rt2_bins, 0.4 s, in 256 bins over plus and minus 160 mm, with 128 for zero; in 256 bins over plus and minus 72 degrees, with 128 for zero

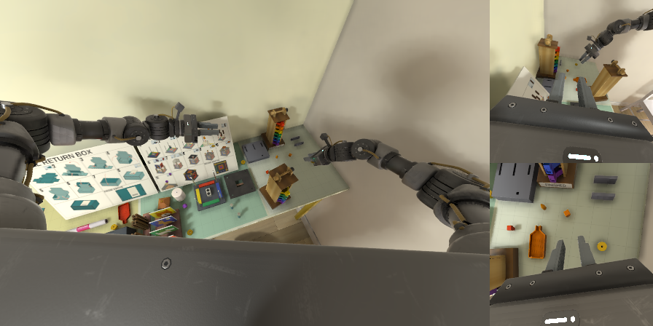R 612 -304 96, 42 37 -83, 66 -75 0, 26. L 584 146 309, 27 -92 -28, -96 -28 0, 25. Base. Camera 119 2 799, 53 3 -85, 5 -100 0

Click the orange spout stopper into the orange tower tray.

0 128 128 128 128 128 128 195 128 128 128 128 128 128 198 164 130 140
